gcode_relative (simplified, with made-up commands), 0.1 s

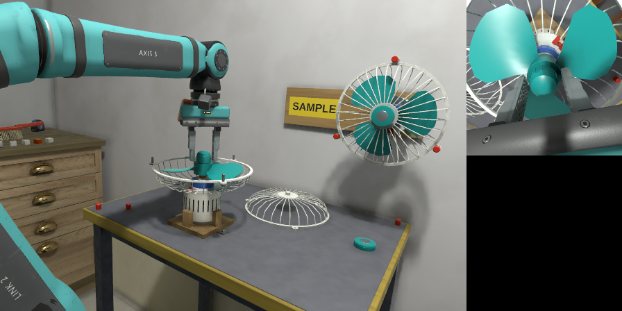R 356 -1 1028, 0 -1 -100, -80 60 -1, 44. Camera -216 -491 1185, 80 56 -20, 58 -81 6

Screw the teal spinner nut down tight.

G91 G1 X0.0 Y0.0 Z0.0 A0.0 B0.0 C12.1 S44.4
